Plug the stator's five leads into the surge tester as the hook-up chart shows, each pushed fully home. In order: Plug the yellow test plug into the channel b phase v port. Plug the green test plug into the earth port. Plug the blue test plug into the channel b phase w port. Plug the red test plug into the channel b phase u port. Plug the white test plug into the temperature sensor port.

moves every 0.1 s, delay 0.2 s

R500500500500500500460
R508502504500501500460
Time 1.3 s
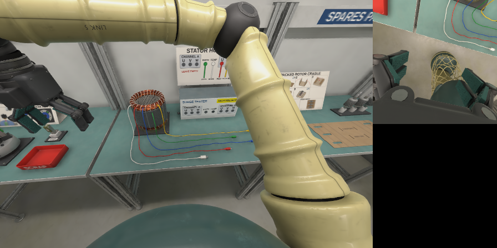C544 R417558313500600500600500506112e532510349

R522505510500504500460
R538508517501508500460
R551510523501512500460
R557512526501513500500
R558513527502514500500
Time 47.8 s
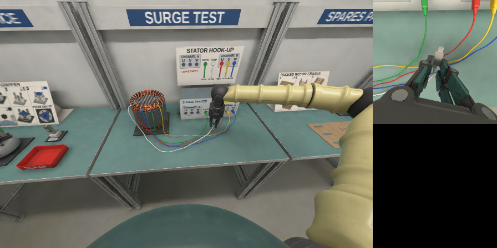C544 R545631398504599516598499481017e646552329

R511511541501492500500
R505510531501497500500e491508510
R501508519e493508508
R499504507
hold
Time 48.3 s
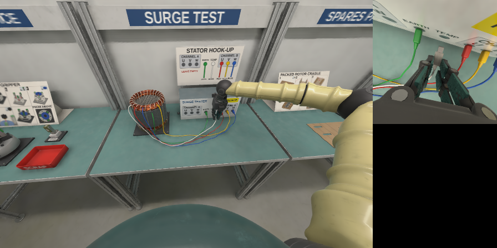C544 R552636419499599517600500508017e643556332

hold
hold
R499500500
hold
R499500501
R499500502
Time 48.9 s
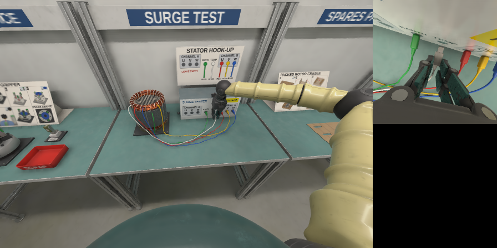C544 R552637421499598518600499508017e642557333

R499500503
R499499505
R499499505
R499500505
R499500506
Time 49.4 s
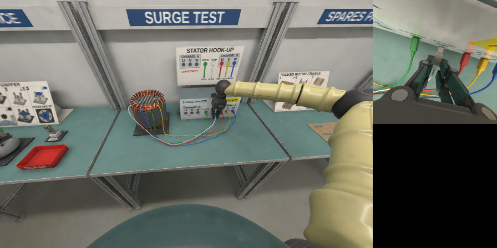C544 R552637423499598518600499508017e641557334

R499500506
R499500507
R499500507
R499500508
R499500510
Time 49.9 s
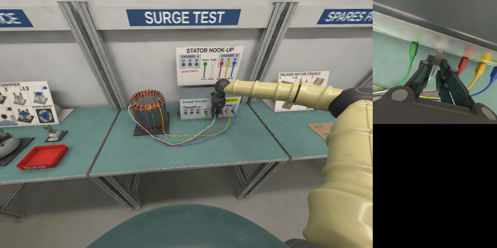C544 R552637425499599517600499508017e640557336

R499500508
R499501507502500500500
hold
hold
R499501502
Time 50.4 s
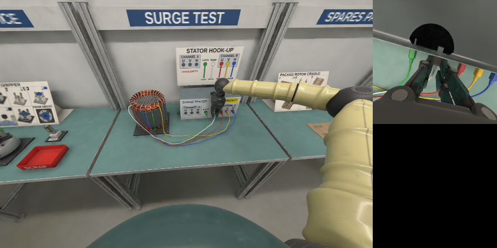C544 R552637427500599516600499508017e638557337

R500501499
R500500498
R499500498
hold
hold
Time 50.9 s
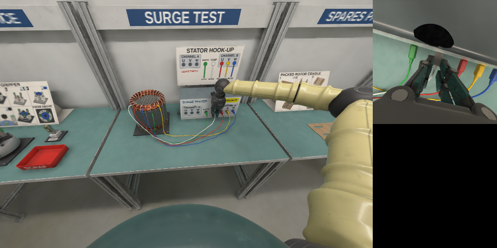C544 R552637426500598518600499508017e639557336

R499500499499499500518
R499500500
R499499501500500500500
hold
hold
R500500499
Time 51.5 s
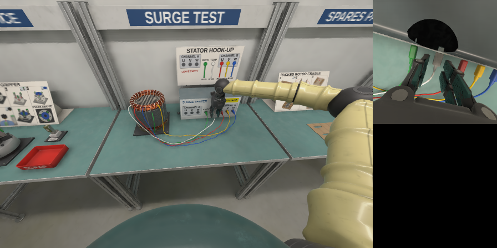C544 R552637426499598518600499508035e639557336

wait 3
R500490493
R501479485
R502468478
R501461474500500500525e514487484
R501457474e513486484
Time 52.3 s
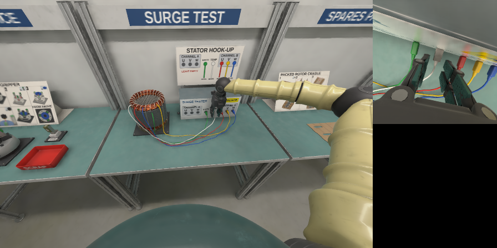C544 R552633423499598518600499508035e641555334

R501457476e511485485
R501455477
R501455477
R501457479
R501461481
